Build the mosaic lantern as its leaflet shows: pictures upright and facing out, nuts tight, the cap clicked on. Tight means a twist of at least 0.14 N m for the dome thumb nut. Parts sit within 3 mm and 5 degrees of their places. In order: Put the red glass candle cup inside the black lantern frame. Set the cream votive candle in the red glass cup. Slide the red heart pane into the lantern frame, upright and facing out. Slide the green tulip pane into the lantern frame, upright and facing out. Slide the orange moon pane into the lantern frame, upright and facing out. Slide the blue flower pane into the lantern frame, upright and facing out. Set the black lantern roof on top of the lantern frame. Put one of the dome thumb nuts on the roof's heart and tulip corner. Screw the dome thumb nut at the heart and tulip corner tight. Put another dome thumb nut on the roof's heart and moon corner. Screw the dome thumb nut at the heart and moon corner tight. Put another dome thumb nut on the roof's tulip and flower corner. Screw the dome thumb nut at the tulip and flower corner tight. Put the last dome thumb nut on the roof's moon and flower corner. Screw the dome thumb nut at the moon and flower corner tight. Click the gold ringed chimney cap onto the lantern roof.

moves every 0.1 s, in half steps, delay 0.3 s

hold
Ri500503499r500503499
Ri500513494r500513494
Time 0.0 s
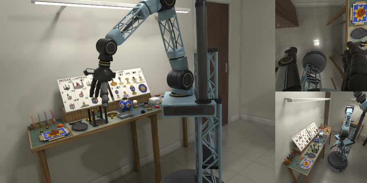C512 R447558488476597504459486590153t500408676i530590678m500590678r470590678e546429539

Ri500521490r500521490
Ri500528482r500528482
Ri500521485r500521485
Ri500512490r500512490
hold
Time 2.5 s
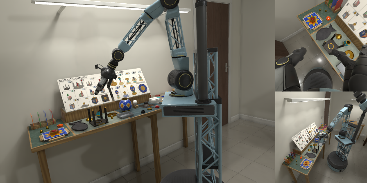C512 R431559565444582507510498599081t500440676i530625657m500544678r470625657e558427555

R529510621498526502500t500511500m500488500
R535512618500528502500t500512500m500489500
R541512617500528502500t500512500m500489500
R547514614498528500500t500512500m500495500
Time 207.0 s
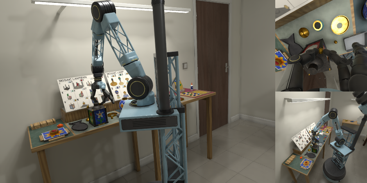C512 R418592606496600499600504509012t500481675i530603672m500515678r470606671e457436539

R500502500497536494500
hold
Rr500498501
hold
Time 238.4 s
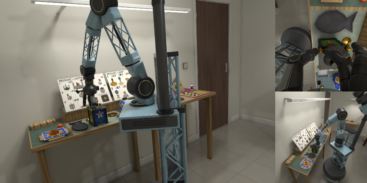C512 R411591571497600507458492590013t500480676i530602672m500516678r470603672e463432512

R500500500500606500500e432548418
R500500500500608500500
R498502500500608498500
R500502502500608498500
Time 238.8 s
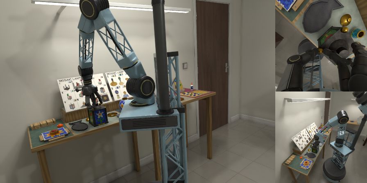C512 R411591571502600508530492595013t500480676i530602672m500516678r470603672e453438499

R500500502500606500500
R500500500500604500500
R500502500498604502500
R500502500499604504500
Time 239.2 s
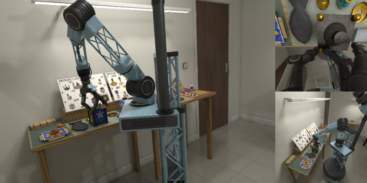C512 R411591571508600504590491543013t500480676i530602672m500516678r470603672e437451482

R502502500501602506500
R502504500503600506500e460556468
R502504500503598506500
R502504500503594506500
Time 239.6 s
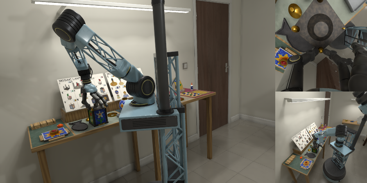C512 R411591571506600498594494466012t500481675i530602672m500516678r470603672e426464474

R502504498505586503500e474558464
R500504498504572501500
R500504498502530502500
R502502502498484500500t500503499m500496499r500499501
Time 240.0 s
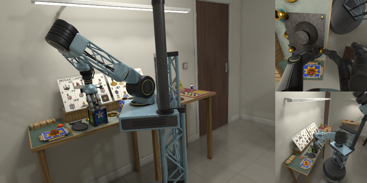C512 R411591571500600499548499412012t500481676i530602672m500516677r470603672e418475466

R502498502496444499500t500501500m500499500r500500501
R502496502495418495500t500499500m500500499r500500499e524446537
R502492502495404495500m500500499r500500499
R500490500495398495500t500499500m500501500e534444535
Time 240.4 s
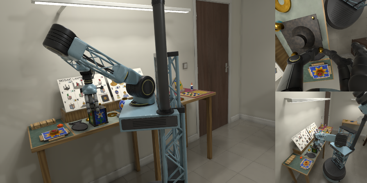C512 R411591571500600500538500407013t500480676i530602672m500516678r470603672e416480463

R500492500497396492500t500499500m500502500r500501500
R498496500499396494500t500497500i500507496m500504501r500507496
R498498500499394496500i500513492m500504501r500514492
R500498500500392498500i500518489r500516489
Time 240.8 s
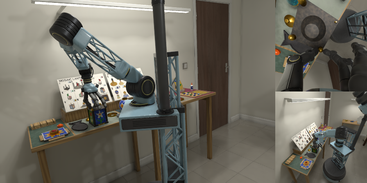C512 R411589571505600497590494456014t500479676i530602672m500517677r470603671e423468471

R500498500502392500500i500515489m500502500r500514490
R500498500502394500500i500510492
R502500500502394500500i500506495r500505496
R502500500500392500500r500503498
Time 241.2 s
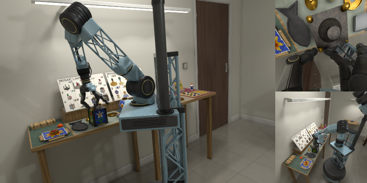C512 R411589571508600502593492535021t500477676i530616664m500520678r470617663e433455479

R502500500500390500500
R500500500500392500500r500501499
R500500500502396500500
R500498500500404502500e554472562
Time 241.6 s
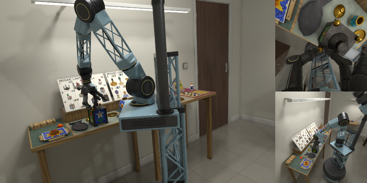C512 R411589572504600508538492592022t500476676i530625657m500521678r470624657e448442492

R500498500500410502500
R502500500500414500500
R502500500500418500500
R500500500500422500500
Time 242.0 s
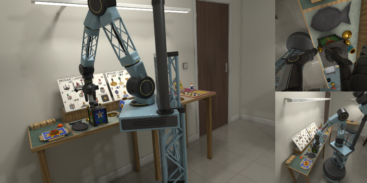C512 R411589572497600508464491593022t500476676i530625657m500521678r470624657e462433507

R500500500500422500500
R500500500500422498500
R500500502500424498500
R498500500499422496500
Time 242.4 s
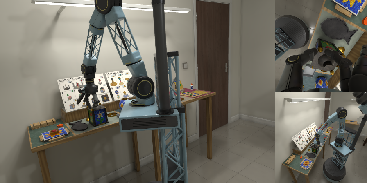C512 R411589571493600505416492554022t500476676i530625657m500521678r470625657e469430517

R500500500499418494500
R500502500499414494500
R498502500501408494500
R498500498505404493500
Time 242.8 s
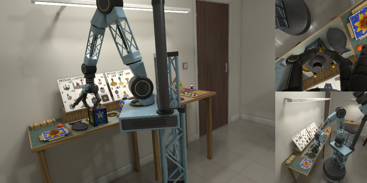C512 R411589571494600500400494497022t500476676i530625657m500521678r470625657e470430523

R500500498505404493500e494502501
R502502498505404495500
R502502500504404497500
R502500502502408500500
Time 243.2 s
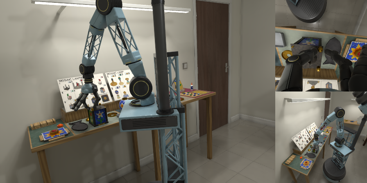C512 R410590571499600499426499433022t500476676i530625657m500521678r470625657e469431525

R502500500500414500500
R500502500500418500500
R500504500498420498500
R500506502496424499500t500501500m500499500
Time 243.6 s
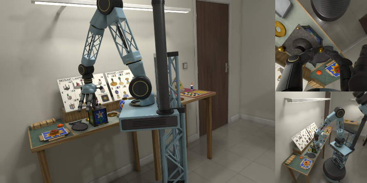C512 R411590571501600501487501401022t500476676i530625657m500521678r470625657e470430527

R500506502496432499500t500505500m500496500
R500506500496442499500
R500504500498464498500t500505500m500496500
Rt500499500m500495500
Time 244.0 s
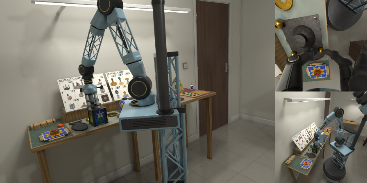C512 R411591571501600499544499410021t500477676i530625657m500521678r470625657e470431530

Rt500501500m500499500
Rt500503498i500498502m500496498r500498502
R500502500500504500500t500506498i500494505m500495498r500493506
R500502500502530502500t500506498i500493506m500494498
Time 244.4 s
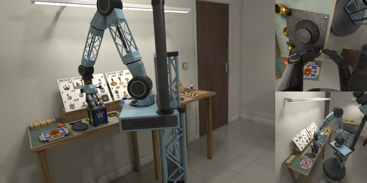C512 R411591571502600498563497422015t500479676i530625657m500517678r470625657e469431532

R502502498505560503500i500492506r500492506
R502502498504576501500i500492506r500492506e495500483
R500502498502580502500i500492506r500492506
R500502498502582502500i500492505r500492505
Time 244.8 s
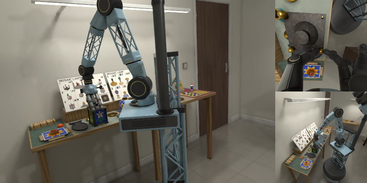C512 R411592571501600499550498414014t500480676i530619662m500517678r470619662e469431531

R500502500502584500500i500493504r500492505
R500502500500586498500
R500502500498590500500i500495503r500495503
R500500500496596503500e488502486
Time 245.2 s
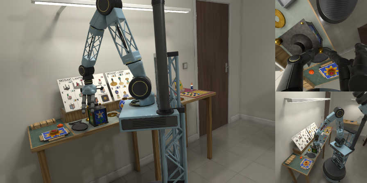C512 R411592571500600501492501400014t500480676i530609669m500516678r470609669e469431528

R500500500495598505500
R500500500495598507500
R502500500495598507500
R500500500497594507500
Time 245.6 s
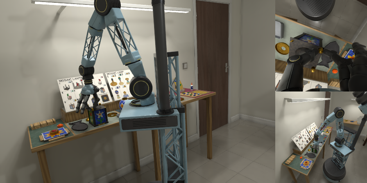C512 R411591571500600500430500429013t500480676i530604672m500516678r470604672e466431525

R500500500499588506500e505500481
R500498500499584506500
R500498498501582504500
R500500500500580502500
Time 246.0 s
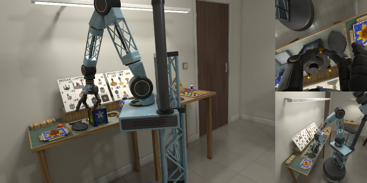C512 R411591571495600500400495493013t500480676i530603672m500516678r470603672e467431523

R498500498500580502500e484506462
R498500500500580502500
R498500500502582500500
R498500500500588500500
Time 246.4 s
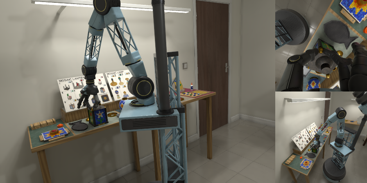C512 R411591571493600504415492552013t500480676i530603672m500516678r470603672e467431518

R498500500500590500500e453524435
R498500500500596500500
R498500500500602500500
R498500500500606500500
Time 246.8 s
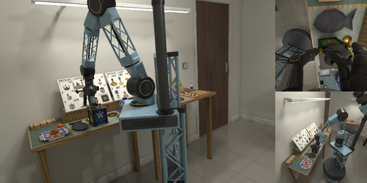C512 R411591571497600508464492593013t500480676i530603672m500516678r470603672e461434508

R498500502500606498500
R498500502500606498500
R500502502500606500500e426570431
R500502502500604500500
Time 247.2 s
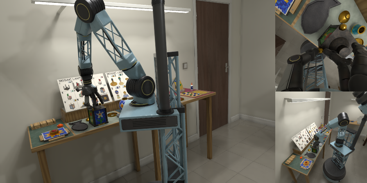C512 R411591571503600508539492592013t500480676i530603672m500516678r470603672e448442492

R500502500500604500500
R502502502498604500500
R502502500498604502500
R502502500499602504500e452560475
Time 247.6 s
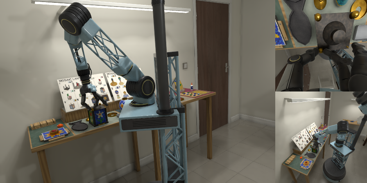C512 R411591571508600504593491536012t500481675i530603672m500516678r470603672e433456477

R502502500501600506500
R502502500503598506500
R502504498503596506500
R502504498505592505500
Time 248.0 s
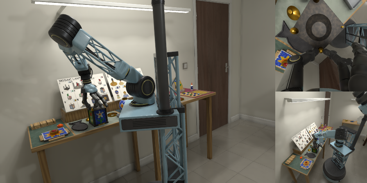C512 R411591571506600498592494460012t500481675i530603672m500516678r470603672e422470470

R500504498505586503500e475558468
R500504498502570502500
R500504500500528500500
R502502500498482500500t500503499m500496498
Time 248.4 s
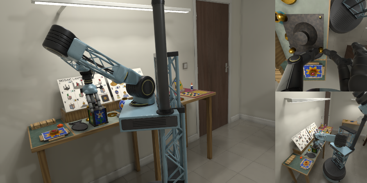C512 R411591571500600500544500410012t500481675i530603672m500516678r470603672e416481463

R502498502496442499500t500501500m500499500e514462522
R502494502495416497500t500499500m500501500
R502490502495406495500
R500488500495404495500t500499500m500501500
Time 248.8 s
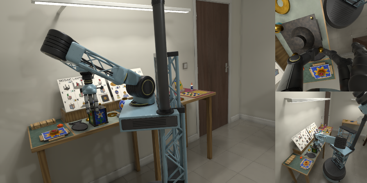C512 R410591571500600500534500406012t500480676i530603672m500516677r470603672e413486461

R498494500497402492500t500498500m500502500e531448528
R500498502499402494500t500497500i500510494m500504500r500510494
R500498500499404496500i500515490m500504500r500515490
R500498500500404498500i500516489r500516489e546448521
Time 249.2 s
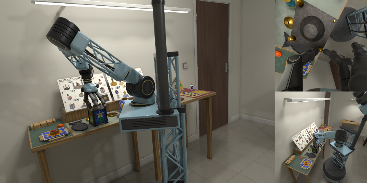C512 R411589571505600497587495451014t500480676i530603672m500517678r470603672e420473468

R500502500502404498500i500512490r500512491
R500508498502406500500t500502500i500509493m500499500r500509493
R500508500502424500500t500505500m500496500
R500508502500446500500
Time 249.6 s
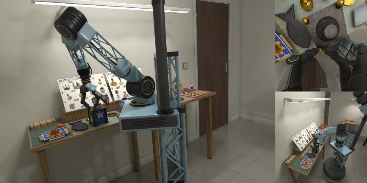C512 R411589571508600501597492522021t500477676i530618663m500521678r470618663e428462474

R500506500500472500500t500505500m500496500
R502502500t500499500m500496500
Rm500496500
Rt500502500m500499500
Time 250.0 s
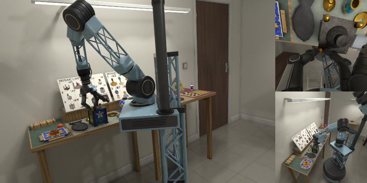C512 R411591571507600505574491567015t500480676i530624657m500518678r470624657e437452481

R500500500500500500500t500506498i500499501m500495498r500498501
Rt500507498i500495504r500494505
R500500500500516500500i500492506m500494498r500493506
R500500502500546500500i500492507r500495504
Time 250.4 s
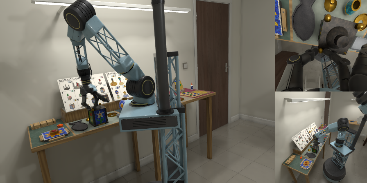C512 R411591572507600506573491568014t500479676i530624658m500516678r470624657e438451481

R500500500500574500500i500492506r500497502
R500500500500594500500i500492506m500494498
R500500502500602500500e439568463
R500502502498604502500i500495503r500502499
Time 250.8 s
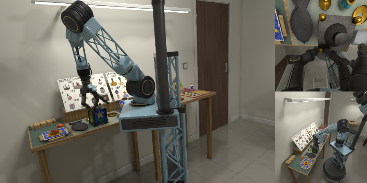C512 R411591571508600504586491550012t500481676i530617664m500516678r470614666e435454479

R502502500499604504500
R502502500501602506500i500497502e461556474
R502502500503598508500i500496502
R502502498505596505500
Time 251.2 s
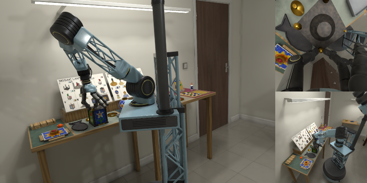C512 R411591571507600498597493476012t500481676i530609669m500516678r470610669e423467471

R502504498505592505500e472560464
R500504498505584503500i500498501r500499500
R500504498504564501500
R502504500500522500500r500498501
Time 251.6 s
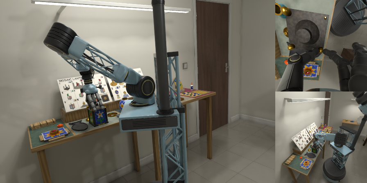C512 R411591571501600499555498417012t500481676i530604672m500515678r470612667e416479465

R502500500498478500500t500503499m500496499
R504498501496440499500t500501500i500501500m500499500r500501500
R504494501495416497500t500499500m500501500e521446533
R500490502495404495500
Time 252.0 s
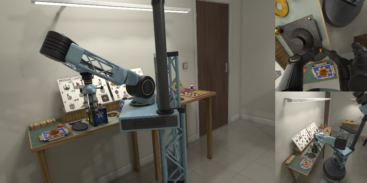C512 R410591571500600501526501403012t500481676i530603672m500515678r470611668e413487460

R498490500495400495500t500499500m500501500
R498494500495400495500i500499500m500502500
R500498502497400496500t500496500i500509494m500505500r500505496e539446528
R500502502500402500500t500497500i500513491
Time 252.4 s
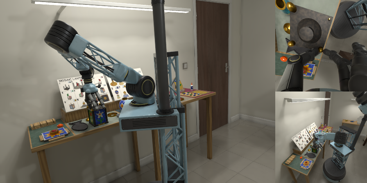C512 R411590571503600498578496437014t500480676i530604672m500516678r470612667e417476466

R500506500502406502500t500502500i500520485m500498500r500512490
R500510500503422504500t500506500m500495500
R500510500501442504500m500495500
R500506498500470502500t500503500m500495500
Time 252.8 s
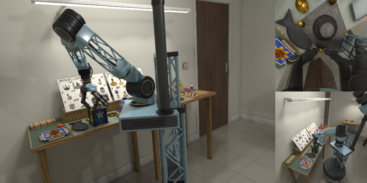C512 R411590571506600499600494507020t500477676i530613666m500520678r470614666e426464473

R502502500500490500500t500502499i500501500m500497499
Rt500505498i500495504m500493497r500498501
Ri500493506r500495504
Rt500508497i500493506m500490496r500494505
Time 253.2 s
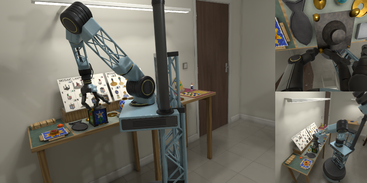C512 R411591572504600502591496542013t500480677i530624657m500517679r470623659e434455480

R502502500500510500500t500514494i500492506m500480492r500497502
R502504500500522500500t500522490i500492506m500469484r500498501
R502504500500546500500t500525489i500492506m500465482r500498502e472532474
R502504498500570502500i500492505m500466482r500498501
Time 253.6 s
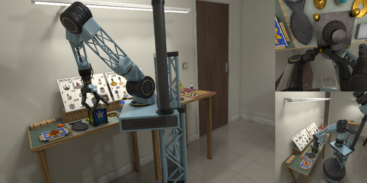C512 R411591571504600502591496542012t500481676i530618662m500516678r470615665e434455480

R502504498501584506500t500524489i500492505r500499500
R504506497500586510500i500492505r500498501
R504506497502586512500i500492505r500494503e476540465
R502506498504586510500i500492504r500493504
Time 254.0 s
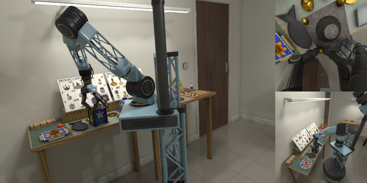C512 R411591571503600501600497504010t500482676i530608669m500515677r470610669e429460475

R501506496503586506500
R499506496501582504500i500497501r500493504
R500508498498556502500i500497501e474546476
Re484524490
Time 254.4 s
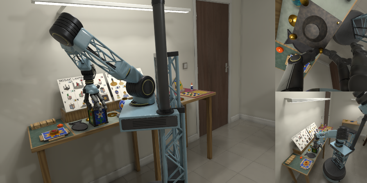C512 R411591571497600503582505444010t500482676i530599675m500514677r470604672e424469467

R498508498
R497508496500502500500
hold
hold
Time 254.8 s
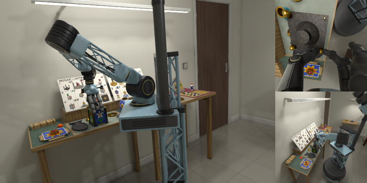C512 R411591571496600504560506421009t500482676i530595676m500514677r470598675e420477462

Rt500519492m500474488
Rt500508497m500489496
Rt500499500m500499500
Rm500501500
Rt500499500
hold
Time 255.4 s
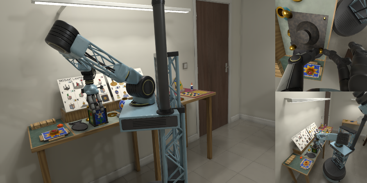C512 R411591571497600505560506420010t500481676i530595676m500514677r470598675e420477461

Rt500499500m500501500
Rt500497499m500503499
hold
Rt500497499
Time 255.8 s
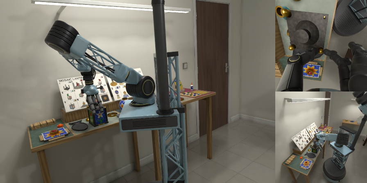C512 R411592571497600505560506420015t500478676i530595676m500517677r470598675e420478461

R500498502t500498500i500502499r500502499
R500484502t500497500i500515492m500504501r500514492
R500464502500498500500i500520489r500516490
R505446505502490500500i500520488m500504501r500515490
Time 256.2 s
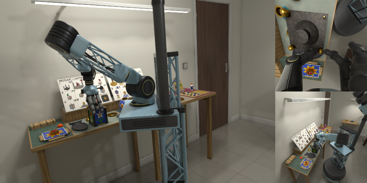C512 R411592571497600505560506420021t500476675i530595676m500520676r470598675e420478461

R511434517504480499500i500516489r500512491
R522434539506456499500i500511491m500502501r500512491
R534442559512432498500
R541456568514422498500r500506495
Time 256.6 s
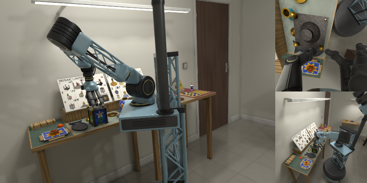C512 R412583572496600505564506423027t500473675i530615665m500523677r470613666e423475460

R541468566515422496500i500502498
R541476568517422493500
R541480568519422493500
R541480566519422491500
